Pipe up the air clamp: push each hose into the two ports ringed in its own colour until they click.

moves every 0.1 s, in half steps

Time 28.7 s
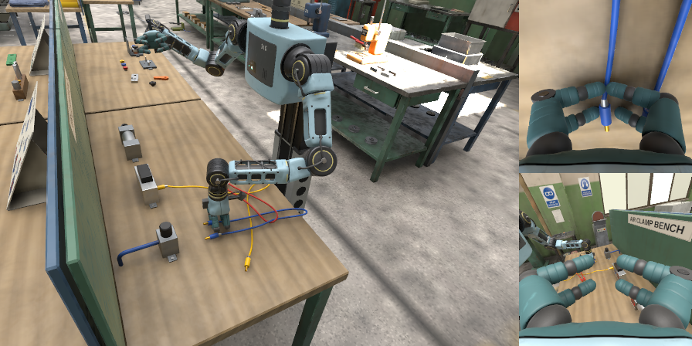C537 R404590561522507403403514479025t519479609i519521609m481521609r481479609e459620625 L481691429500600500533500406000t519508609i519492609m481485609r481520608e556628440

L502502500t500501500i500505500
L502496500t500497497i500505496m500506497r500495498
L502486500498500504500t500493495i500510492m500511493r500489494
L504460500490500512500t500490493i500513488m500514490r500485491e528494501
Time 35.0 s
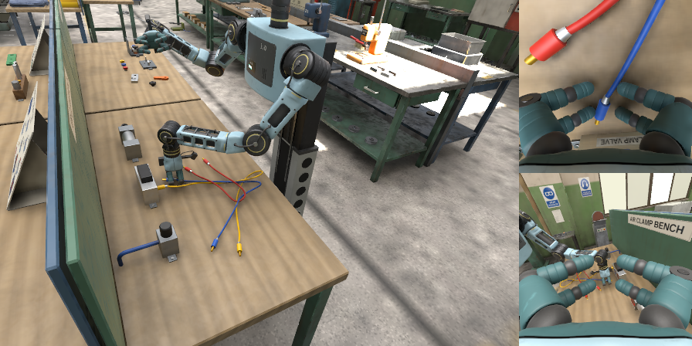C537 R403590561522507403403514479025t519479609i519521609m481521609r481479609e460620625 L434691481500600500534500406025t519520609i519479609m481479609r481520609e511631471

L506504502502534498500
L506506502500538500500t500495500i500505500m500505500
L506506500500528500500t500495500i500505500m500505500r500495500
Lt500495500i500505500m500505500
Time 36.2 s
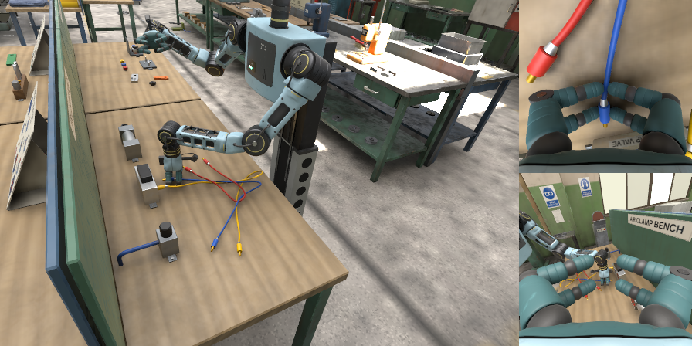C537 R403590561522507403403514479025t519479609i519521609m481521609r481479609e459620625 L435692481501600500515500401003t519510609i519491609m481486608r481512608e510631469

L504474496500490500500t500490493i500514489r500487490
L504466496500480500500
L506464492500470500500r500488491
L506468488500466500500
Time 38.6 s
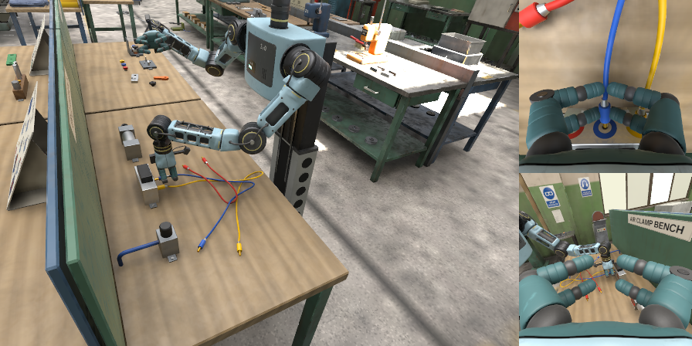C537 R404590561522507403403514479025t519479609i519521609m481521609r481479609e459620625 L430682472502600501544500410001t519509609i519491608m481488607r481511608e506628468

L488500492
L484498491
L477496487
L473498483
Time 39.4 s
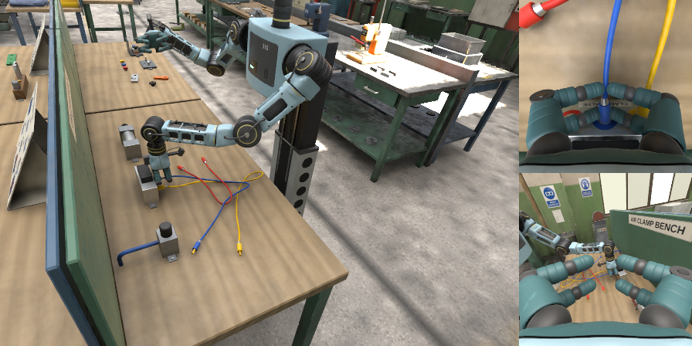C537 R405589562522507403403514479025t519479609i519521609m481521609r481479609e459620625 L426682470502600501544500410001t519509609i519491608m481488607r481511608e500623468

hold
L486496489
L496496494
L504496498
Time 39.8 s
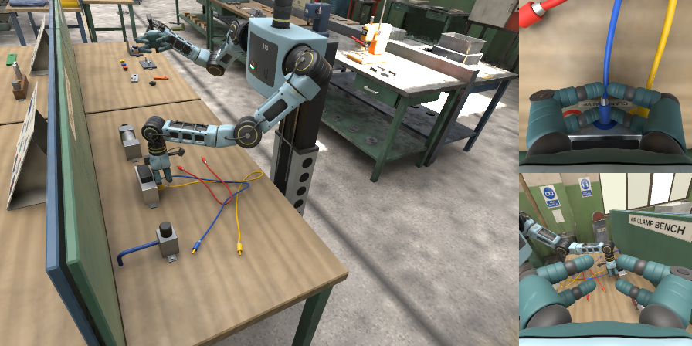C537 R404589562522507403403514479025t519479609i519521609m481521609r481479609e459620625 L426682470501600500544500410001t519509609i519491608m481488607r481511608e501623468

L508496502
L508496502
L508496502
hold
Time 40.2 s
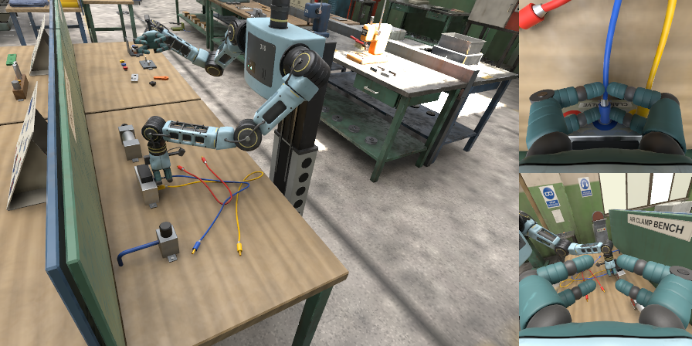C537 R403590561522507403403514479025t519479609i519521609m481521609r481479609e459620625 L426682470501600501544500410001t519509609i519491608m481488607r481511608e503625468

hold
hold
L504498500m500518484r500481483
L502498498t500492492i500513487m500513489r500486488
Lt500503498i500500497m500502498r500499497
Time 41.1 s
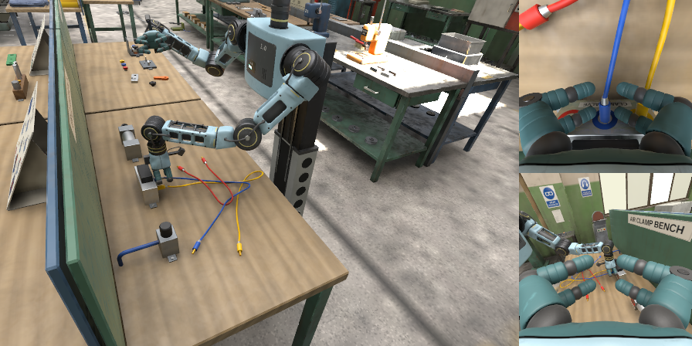C537 R403590561522507403403514479025t519479609i519521609m481521609r481479609e460620625 L426682470502600501544500410025t519520609i519480609m481479609r481520609e502625468

L508472500500500502500m500499500
L518462499500496508500
L528458495499492516500
L538460487497486526500
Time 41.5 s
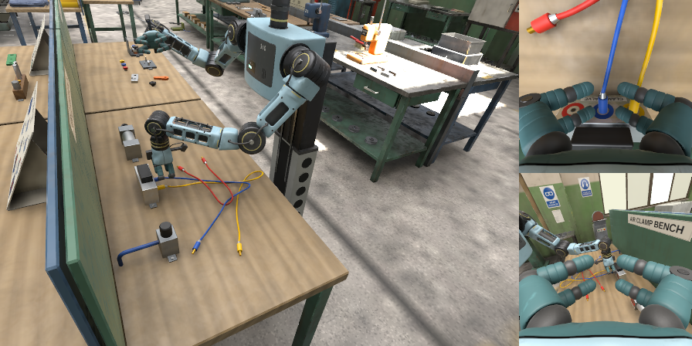C537 R403590561522507403403514479025t519479609i519521609m481521609r481479609e460620625 L428676470496600501546502411026t519521609i519479609m481479609r481521609e506627467

L543466478497482534500
L545472468497478538500
L549476460498476540500
L550478450496476540500
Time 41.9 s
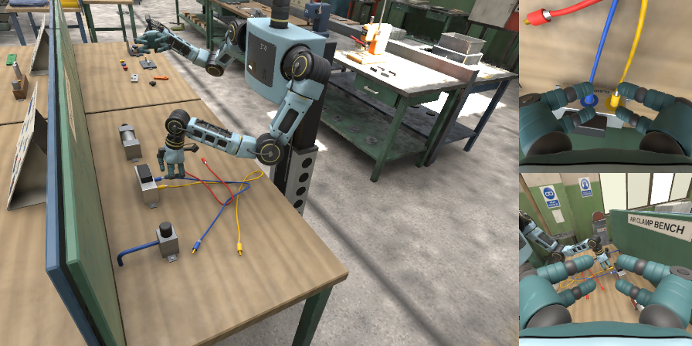C537 R404590561522507403403514479025t519479609i519521609m481521609r481479609e459620625 L435671465476597498555511417026t519521609i519479609m481479609r481521609e521635464

L556478440493474538500
L563480422493472532500
L573482407495468524500e598512486
L576486395496468512500e581504485
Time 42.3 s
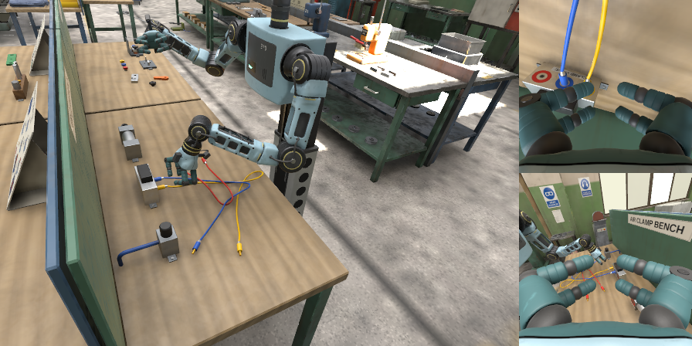C537 R404590561522507403403514479025t519479609i519521609m481521609r481479609e459620625 L444668452460591490565520426026t519521609i519479609m481479609r481521609e538639461

L578492389496466504500
L576498387496466498500
L574502385494466496500
L574508385494466496500
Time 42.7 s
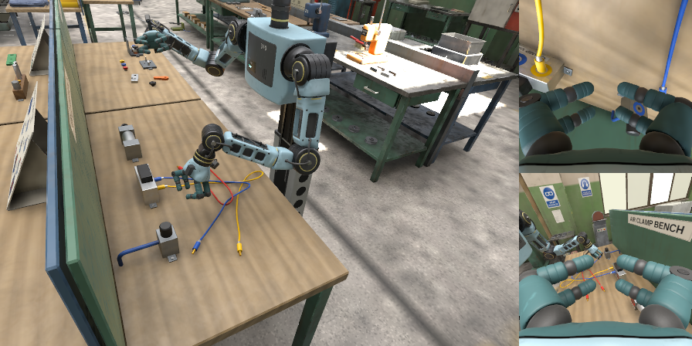C537 R403590561522507403403514479025t519479609i519521609m481521609r481479609e459620625 L456668434463591481577518439026t519521609i519479609m481479609r481521609e548638458

L574514385492464496500
L572522385494462498500
L570530389494462500500e532496497
L564538401498464502500e528498503
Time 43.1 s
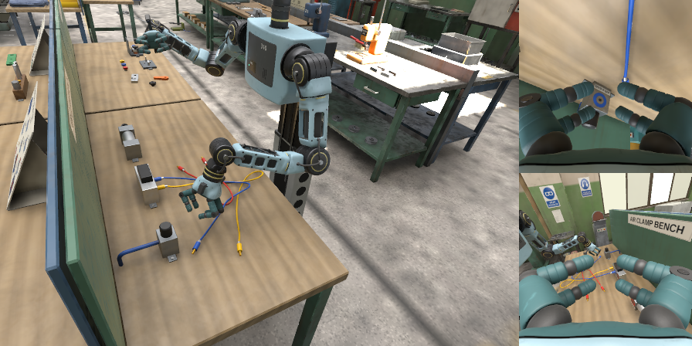C537 R404590561522507403403514479025t519479609i519521609m481521609r481479609e459620625 L467671416468590471588516455026t519521609i519479609m481479609r481521609e555637455

L555542416502470506500e522500507
L542540438502478504500
L528534459
L517522477
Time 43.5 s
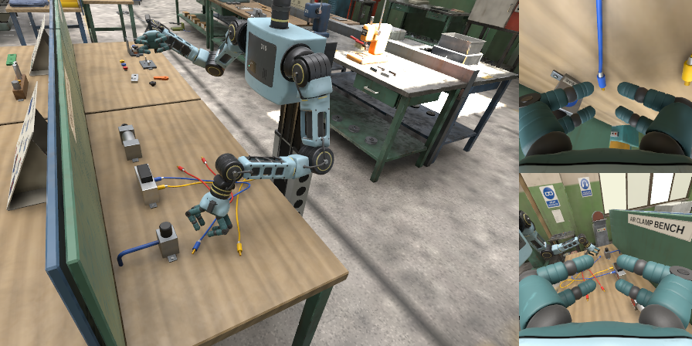C537 R404590561522507403403514479025t519479609i519521609m481521609r481479609e459620625 L474677406470590469592519466026t519521609i519479609m481479609r481521609e558637456

L510510490
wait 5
L502500502
hold
hold
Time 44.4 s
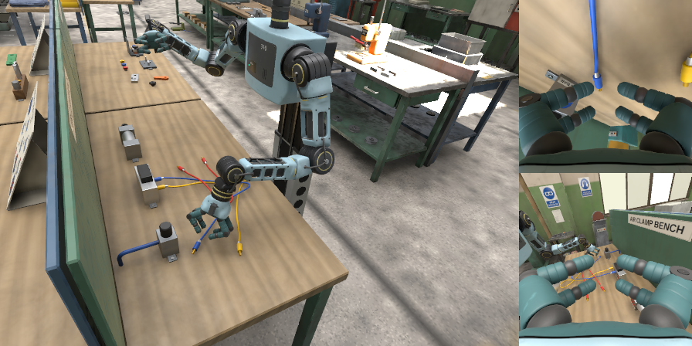C537 R404590561522507403403514479025t519479609i519521609m481521609r481479609e459620625 L474678405471590468592518466026t519521609i519479609m481479609r481521609e559637456

L492506504506506492500t500502500i500498500m500499500r500502500
L484512507513512483500
L478518507519518473500t500501500
L478522505523522469500m500499500
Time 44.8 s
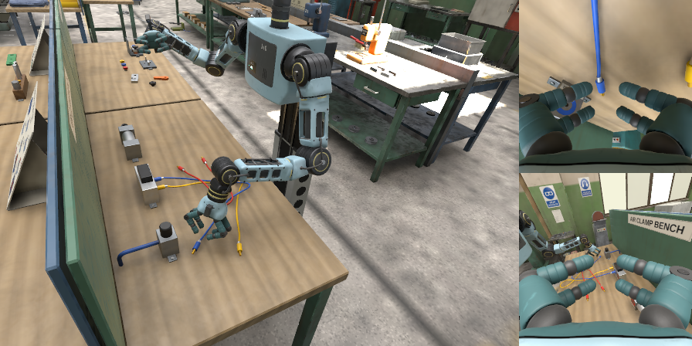C537 R404590561522507403403514479025t519479609i519521609m481521609r481479609e459620625 L472680406476594474592514463029t519523609i519478609m481478609r481523609e554636453

L482524503525524467500
L486526503527524469500
L490530500529524469500
L494534500527524471500
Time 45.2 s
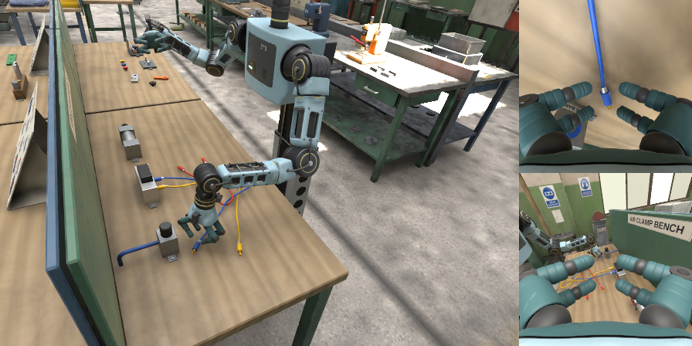C537 R403590561522507403403514479025t519479609i519521609m481521609r481479609e459620625 L470685407491599491588503452029t519523609i519477609m481478609r481523609e543633447

L496536500521518479500
L500538500t500495500i500505500m500505500r500495500
L502530500
L502520500t500495500i500505500m500505500r500495500
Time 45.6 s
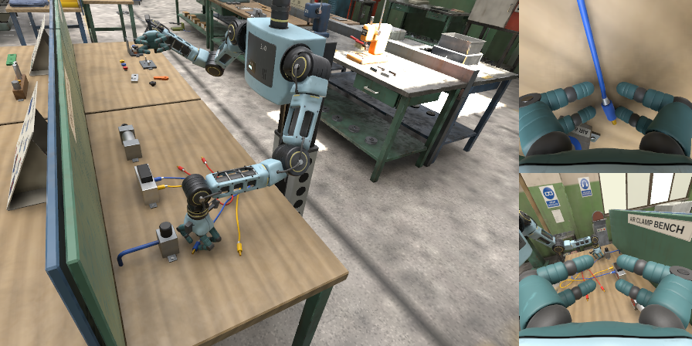C537 R403590561522507403403514479025t519479609i519521609m481521609r481479609e459620625 L469691407500600500584500445023t519519609i519480609m481481609r481520609e536631444

L502510502t500495500i500505500m500505500r500495500
Lt500495500i500505500m500505500r500495500
Lt500495500i500505500m500505500r500495500
L502506500t500495500i500505500m500505500r500495500
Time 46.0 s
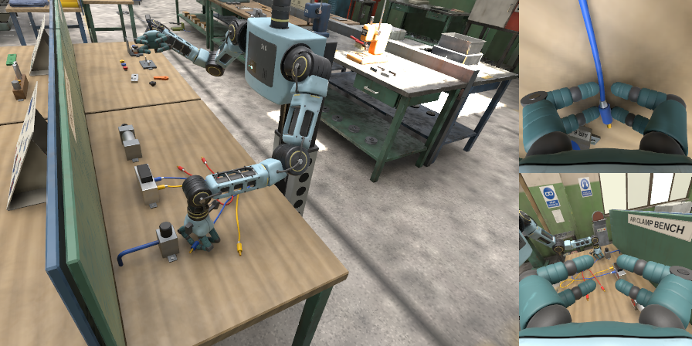C537 R404590561522507403403514479025t519479609i519521609m481521609r481479609e459620625 L469692407500600500584500445011t519513609i519486609m481486609r481515609e536631444

Lt500495500i500505500m500499500r500501500
Lt500495500i500505500
Lt500495500i500505500
Lt500496501r500501501
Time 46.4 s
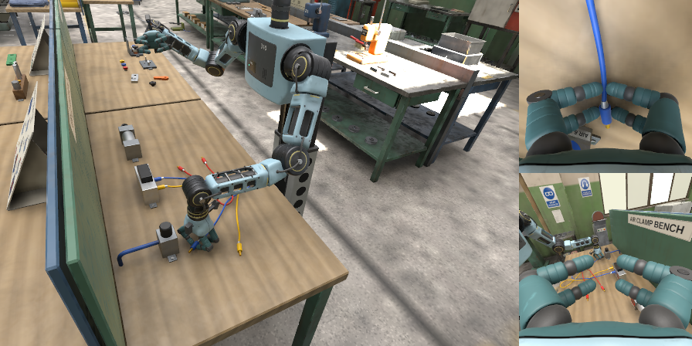C537 R404590562522507403403514479025t519479609i519521609m481521609r481479609e459620625 L469692407500600500584500445003t519508609i519489609m481485609r481515608e536631444

Lt500499499i500503498m500503499r500497499
Lt500495496i500509494m500509495r500491495
L504498500t500492493i500514490m500514491r500486491
L506488502i500514489m500513490r500486490
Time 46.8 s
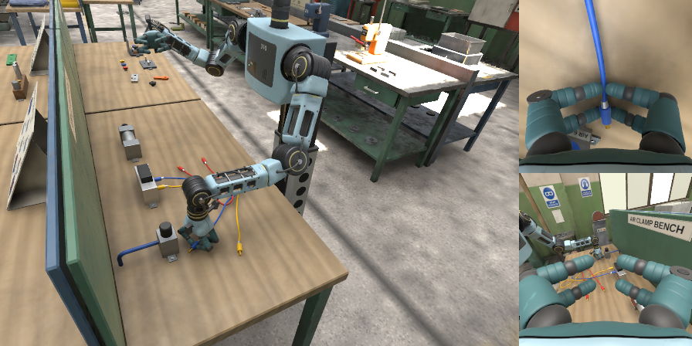C537 R403590561522507403403514479025t519479609i519521609m481521609r481479609e459620625 L469692407500600501584500445002t519507608i519490608m481488608r481513608e536631444

L510478504498510502500m500512491r500487491
L512470508500522502500
L512468510500534500500
L510470512500540500500
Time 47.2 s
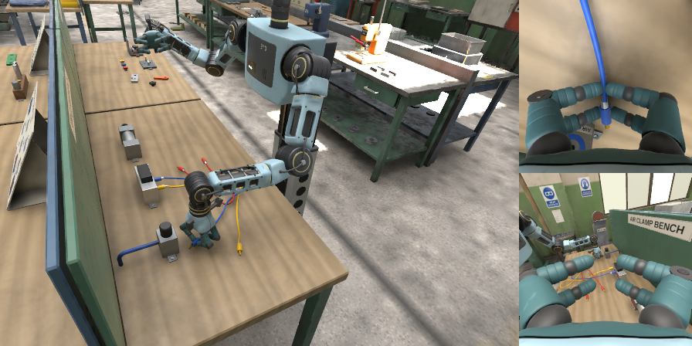C537 R404590561522507403403514479025t519479609i519521609m481521609r481479609e459620625 L470688408499600500578501438001t519507608i519490609m481488608r481513608e539631444

L508476512500542500500
L506480512500542500500
L505482514500542500500
L503482514500540500500
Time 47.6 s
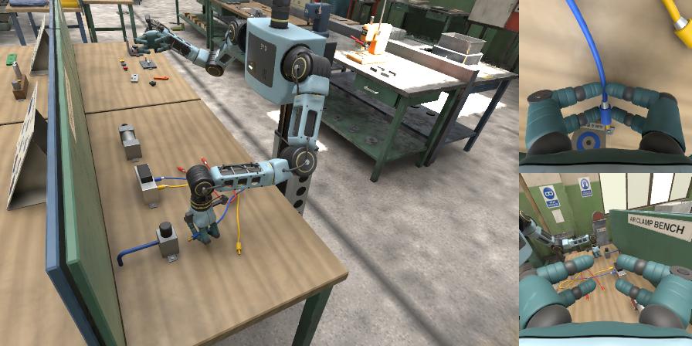C537 R403590561522507403403514479025t519479609i519521609m481521609r481479609e459620625 L471684410499600500562500421001t519507608i519490609m481488608r481513608e541630442

L499484516500534500500
L499488514500526500500
L498492510
L500496506502508500500
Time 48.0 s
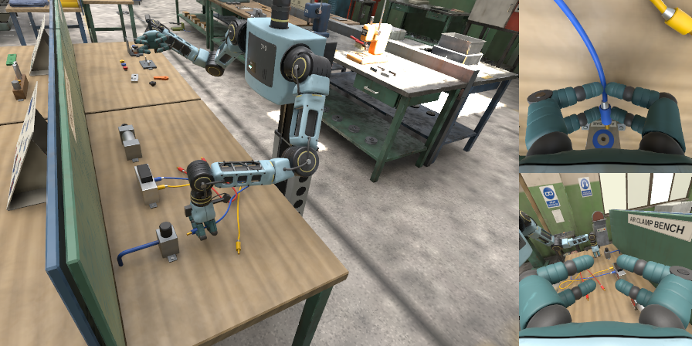C537 R404590561522507403403514479025t519479609i519521609m481521609r481479609e459620625 L471682412500600500548500412001t519507608i519490609m481488608r481513608e542629441

hold
hold
hold
L492500490498508502500t500490492i500516487m500514489r500485489
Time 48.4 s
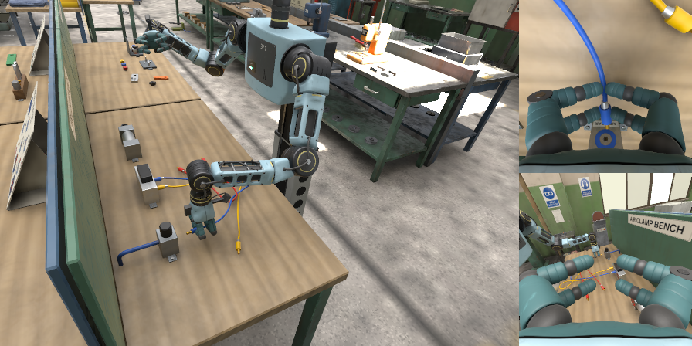C537 R404590561522507403403514479025t519479609i519521609m481521609r481479609e459620625 L471682412500600501547501412001t519507608i519490609m481488608r481513608e542629441

L479500483496516504500t500487489i500520482m500518484r500481484
L471500479496516504500t500487488i500520481m500519483r500481483
L471500481
L477498487i500520481
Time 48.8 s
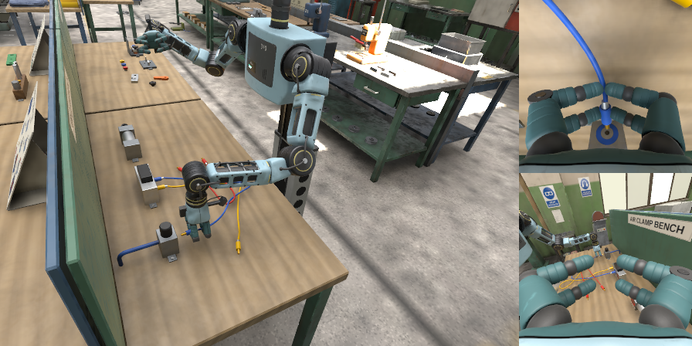C537 R404590561522507403403514479025t519479609i519521609m481521609r481479609e459620625 L467682410498600499540500409000t519507608i519490608m481489607r481513608e539628439

L484498491
L488500492
L490502492
L490502492
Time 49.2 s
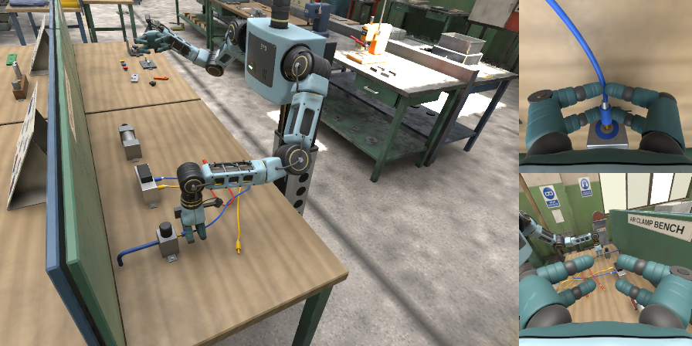C537 R404590561522507403403514479025t519479609i519521609m481521609r481479609e459620625 L464682408498600499540500408000t519506608i519490608m481489607r481513608e536627439

L488500492
L480498489
L473498485
L467498481
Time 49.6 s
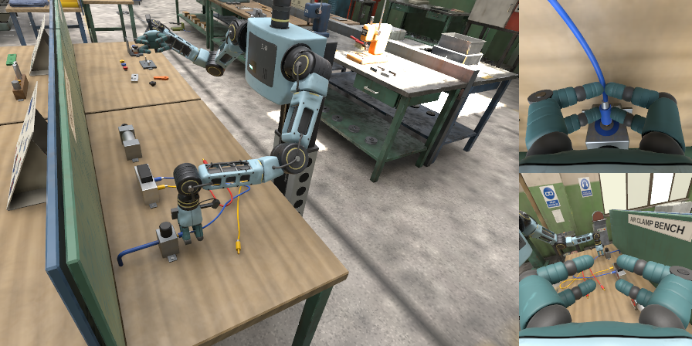C537 R404589561522507403403514479025t519479609i519521609m481521609r481479609e459620625 L462683407498600499540500408000t519507608i519490608m481489607r481513608e532626439

L467498479
L469498481r500481483
hold
hold
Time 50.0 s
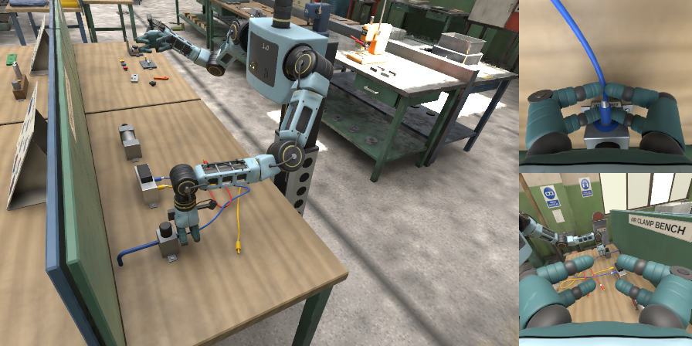C537 R405589562522507403403514479025t519479609i519521609m481521609r481479609e459620625 L460683406498600499540500408000t519506608i519490608m481488608r481512608e529625439

L481498487500500500500
L490498490
L498498496
L502498498
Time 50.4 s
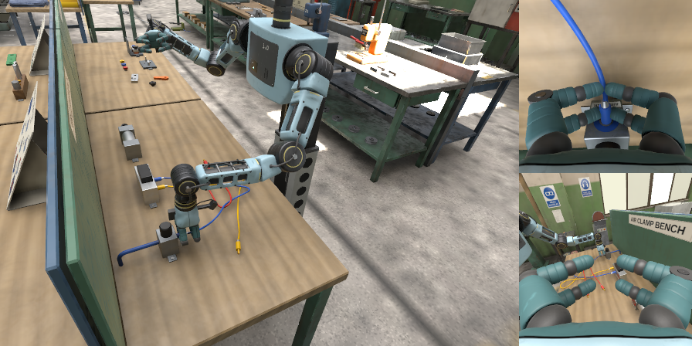C537 R405589562522507403403514479025t519479609i519521609m481521609r481479609e459620625 L460683406497600498540499408000t519506608i519490608m481488608r481512608e530625439

L506498502
hold
hold
hold
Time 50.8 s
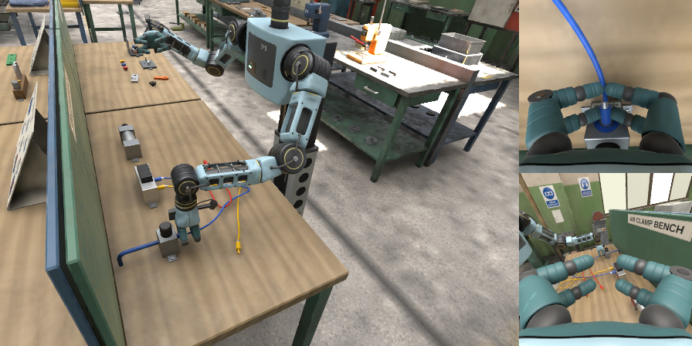C537 R403590561522507403403514479025t519479609i519521609m481521609r481479609e459620625 L460683406497600498540500408000t519507608i519490608m481489608r481512608e532626438

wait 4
L504498500
L506498500
hold
hold
hold
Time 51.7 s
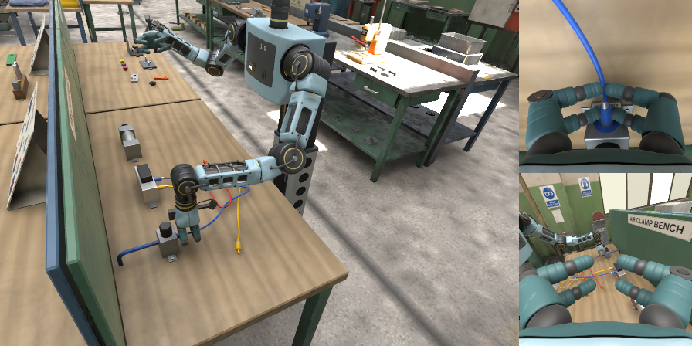C537 R403590561522507403403514479025t519479609i519521609m481521609r481479609e460620625 L460683406498600499540500408000t519507608i519490608m481488608r481512608e532626438

hold
R504494492498502492500
R499488480493502478500
R493482462488504460500e496502494
R486474444482506441500e494502492
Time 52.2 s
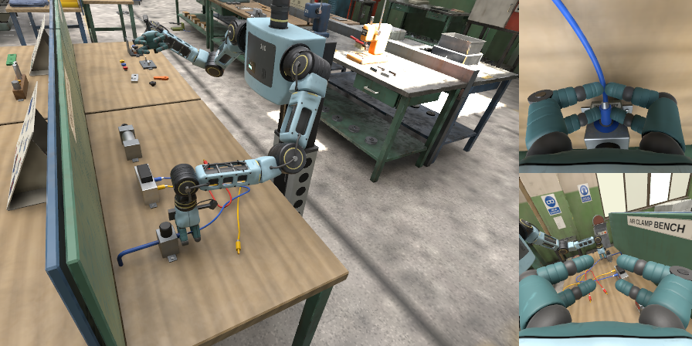C537 R403588559521502402405523480025t519479609i519521609m481521609r481479609e459621624 L460683406498600499540500408000t519507608i519490608m481488608r481512608e532626438

R479468431477506419500e496504492
R471466419472506395500e496506488
R463468409469502371500e495508484
R452480402466496347500e495510482
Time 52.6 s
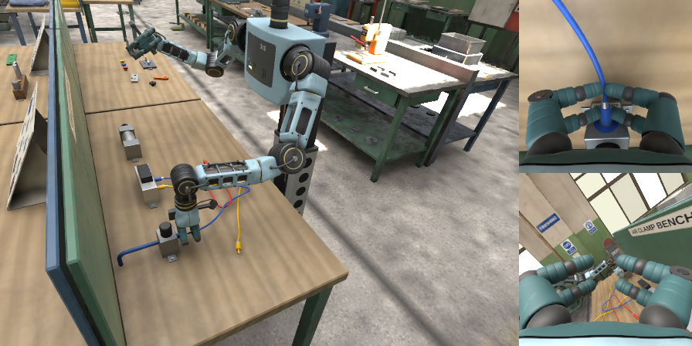C537 R398583546514480403427565476025t519479609i519521609m481521609r481479609e458621623 L460683406498600499540500408000t519507608i519490608m481488608r481512608e532626438

R442498396463492325500e495512480
R434526392461486305500e497514478
R430562391458484287500e499516478
R434606388455482274500
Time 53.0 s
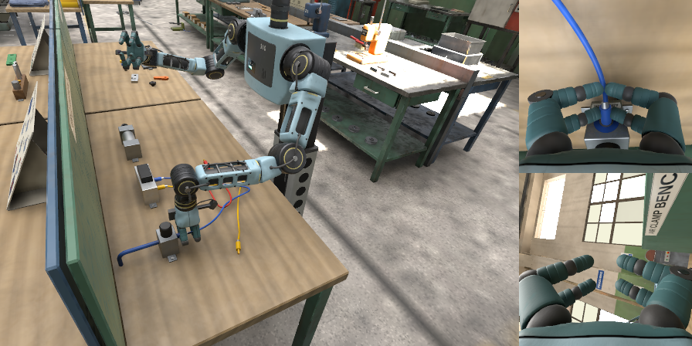C537 R386584529487458410516589457025t519479609i519521609m481521609r481479609e457623619 L460683406498600499540500408000t519507608i519490608m481488608r481512608e532626439

R448648386451486266500
R474678385451492264500
R510698386453502268500
R550708392458514277500e497518462
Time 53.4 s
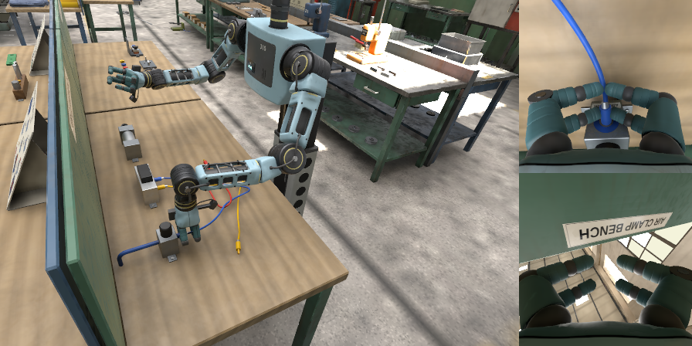C537 R378610511448479418585497447025t519479609i519521609m481521609r481479609e458626615 L460683406498600499540500408000t519507608i519490608m481488608r481512608e532626438

R590712404466524289500e494518458
R627706423479536305500e490514460
R656692446489544320500e488510460
R677674469504548340500e489508462
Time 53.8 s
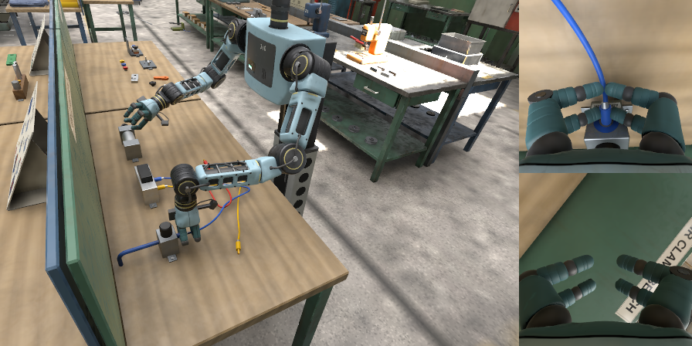C537 R394644497441533426522419446025t519479609i519521609m481521609r481479609e458630608 L460683406498600499540500408000t519507608i519490608m481488608r481512608e532626438

R684650491515550359500e489506462
R681624511524548383500e491506464
R665598526528546405500e491506468
R645574534531540425500e493506472
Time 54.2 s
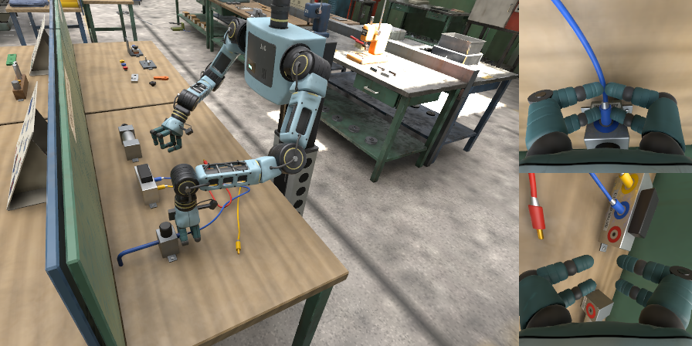C537 R423668498462574445451433444025t519479609i519521609m481521609r481479609e458631603 L460683406498600499540500408000t519507608i519490608m481488608r481512608e532626439

R617552536530532443500e493504474
R587534531524524459500e493502480
R557520524517516475500e495500484
hold
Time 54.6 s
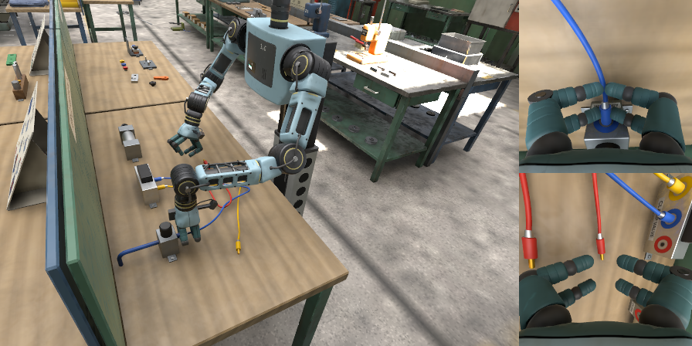C537 R439675503477589462427458446025t519479609i519521609m481521609r481479609e457632600 L461683406498600499540500408000t519507608i519490608m481488608r481512608e532626438

R514502505506504494500
hold
hold
hold
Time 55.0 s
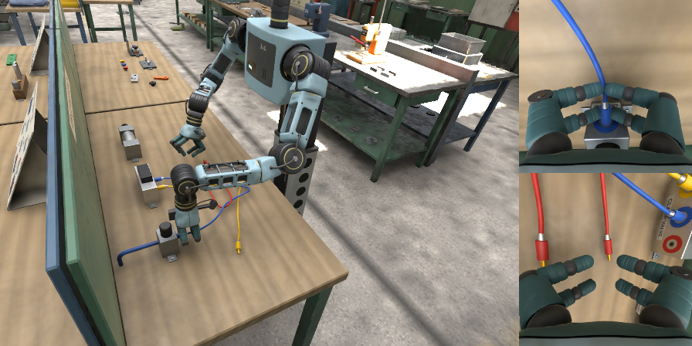C537 R441676504479591464425461446025t519479609i519521609m481521609r481479609e457632600 L461683406498600499540500408000t519507608i519490608m481488608r481512608e532626438

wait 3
R504498504
hold
hold
R504498502
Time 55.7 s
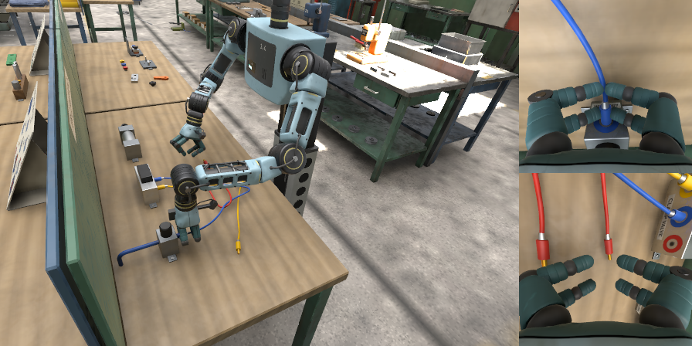C537 R441676504479591464425461446025t519479609i519521609m481521609r481479609e457632600 L461683406498600499540500408000t519507608i519490608m481488608r481512608e532626438

hold
hold
R503506482506496494500 Lt500489490i500519483m500517485r500482485
R505512464516492487500 L504498500t500497495i500509491m500509492r500490492
R504520450523488481500 Lt500509500i500496499m500497500r500502500
